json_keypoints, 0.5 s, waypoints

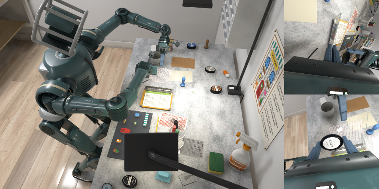R 411 185 142, -1 71 -71, 100 1 0, 69. L 471 287 118, 1 -72 -70, 0 -70 72, 4. Base. Camera 590 -864 1086, -14 67 -73, 98 19 -2
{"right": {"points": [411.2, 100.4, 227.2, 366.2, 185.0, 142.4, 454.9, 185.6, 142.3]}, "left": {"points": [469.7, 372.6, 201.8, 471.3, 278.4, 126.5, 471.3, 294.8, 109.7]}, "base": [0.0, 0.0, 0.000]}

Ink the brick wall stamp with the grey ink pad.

{"right": {"points": [406.8, -19.7, 251.0, 364.5, 64.5, 166.1, 446.5, 65.3, 165.6]}, "left": {"points": [469.8, 333.4, 235.2, 471.7, 255.9, 143.0, 471.4, 272.2, 131.4]}, "base": [0.0, 0.1, 0.000]}
